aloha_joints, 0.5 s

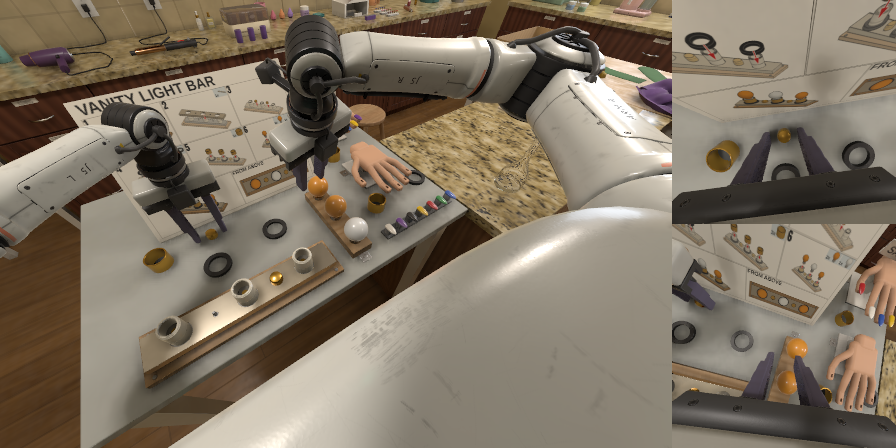R joints 91 46 -84 113 -106 92 55, 497 -204 989, 33 -7 -94, 17 -98 13, 37. L joints 83 4 -88 52 -96 87 48, 574 32 881, 0 0 -100, 0 -100 0, 49. Torso joints 367. Base. Head -32 52. Camera 134 -40 1330, 53 -33 -78, -53 -85 0
[1.454, 0.064, -1.535, 0.903, -1.682, 1.519, 0.839, 0.38, 1.597, 0.811, -1.468, 1.978, -1.845, 1.608, 0.951, 0.29, 0.367, 0.000, 0.000, 0.000, -0.561, 0.901]

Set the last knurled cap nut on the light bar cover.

[1.443, 0.062, -1.540, 0.899, -1.688, 1.507, 0.837, 0.10, 1.597, 0.811, -1.468, 1.978, -1.845, 1.607, 0.951, 0.29, 0.367, 0.000, 0.000, 0.000, -0.560, 0.901]
